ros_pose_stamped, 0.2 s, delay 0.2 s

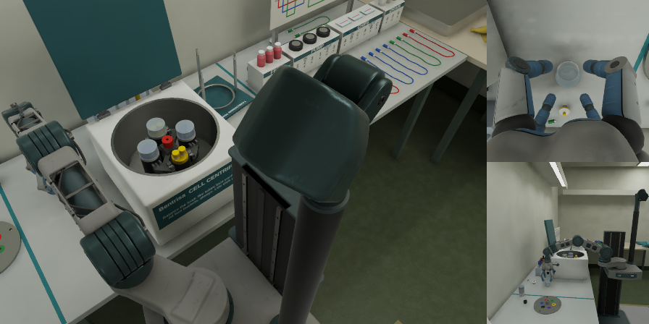R 161 -662 75, -1 1 -100, 71 -70 -1, 79, tips 0 -49 157, 49 0 157, 0 49 157, -49 0 157. Base. Camera 160 301 1053, -39 -50 -77, -78 62 -1
pose: {position: {x: 0.1606, y: -0.6622, z: 0.0749}, orientation: {x: -0.923, y: -0.384, z: 0.000, w: 0.007}}
gripper: {position: 0.0791}
thumb: {thumb_x: 0.0000, thumb_y: -0.0488, thumb_z: 0.1571}
index: {index_x: 0.0491, index_y: 0.0000, index_z: 0.1574}
middle: {middle_x: 0.0000, middle_y: 0.0493, middle_z: 0.1571}
ring: {ring_x: -0.0492, ring_y: 0.0000, ring_z: 0.1570}
base: {forward: 0.0000, left: 0.0000, turn_left: 0.000}

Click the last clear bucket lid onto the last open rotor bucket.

pose: {position: {x: 0.1605, y: -0.6640, z: 0.0597}, orientation: {x: -0.923, y: -0.384, z: 0.000, w: 0.002}}
gripper: {position: 0.0795}
thumb: {thumb_x: 0.0000, thumb_y: -0.0490, thumb_z: 0.1571}
index: {index_x: 0.0494, index_y: 0.0000, index_z: 0.1575}
middle: {middle_x: 0.0000, middle_y: 0.0490, middle_z: 0.1572}
ring: {ring_x: -0.0496, ring_y: 0.0000, ring_z: 0.1571}
